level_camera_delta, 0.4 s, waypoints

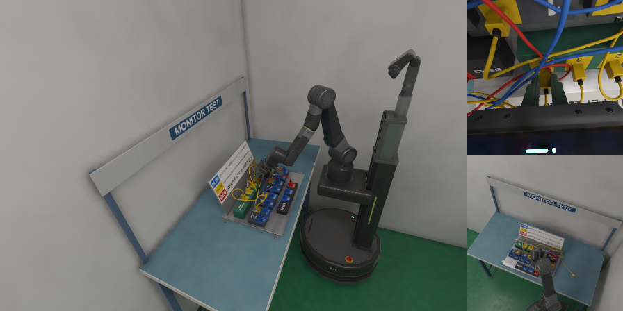R 35 830 1077, -54 79 27, -45 -1 -89, 17. Base. Camera 920, -7 52 85, 99 13 0

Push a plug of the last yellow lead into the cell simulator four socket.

R500499504500500500483 B500500500
